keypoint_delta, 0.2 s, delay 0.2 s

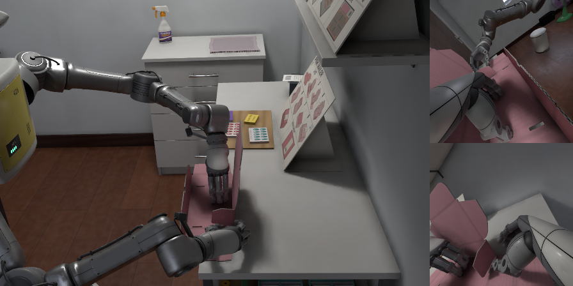R -7 816 1014, 3 41 91, 100 0 -3, 37, tips 14 25 134, 25 78 135, 6 77 134, -11 77 131. L -39 842 1216, 0 100 -1, -6 1 100, 73, tips 11 -6 133, 24 -95 135, 6 -95 134, -11 -97 131. Base. Camera 1659, -2 48 88, 100 5 0

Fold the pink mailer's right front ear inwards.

R431496469503500500494500501t500501500i500497500m500498501r500499500 L500513501498499497497501506t500499500i500499500m500500501r500500500 B500500500
